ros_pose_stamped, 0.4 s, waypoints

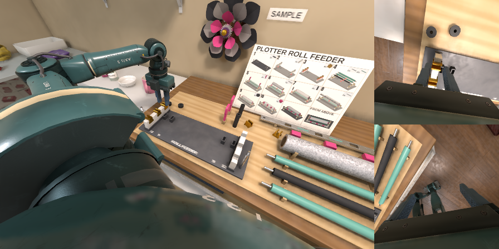R 329 -328 1042, 0 0 -100, -34 -94 0, 110. L 321 514 943, 1 0 -100, 34 -94 0, 32. Base. Head 50 45. Camera 82 62 1295, 45 54 -71, 77 -64 0
right_pose: {position: {x: 0.3292, y: -0.3279, z: 1.0423}, orientation: {x: -0.985, y: 0.171, z: 0.002, w: 0.001}}
right_gripper: {position: 0.1100}
left_pose: {position: {x: 0.3214, y: 0.5138, z: 0.9429}, orientation: {x: 0.985, y: 0.175, z: 0.004, w: 0.000}}
left_gripper: {position: 0.0323}
base: {forward: 0.0000, left: 0.0000, turn_left: 0.000}
head: {pan: 0.873, tilt: 0.787}

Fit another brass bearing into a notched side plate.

right_pose: {position: {x: 0.3292, y: -0.3269, z: 1.0430}, orientation: {x: -0.985, y: 0.171, z: 0.002, w: 0.001}}
left_pose: {position: {x: 0.3215, y: 0.5140, z: 0.9699}, orientation: {x: 0.985, y: 0.170, z: -0.002, w: 0.000}}
base: {forward: 0.0001, left: 0.0001, turn_left: 0.000}
head: {pan: 0.870, tilt: 0.785}
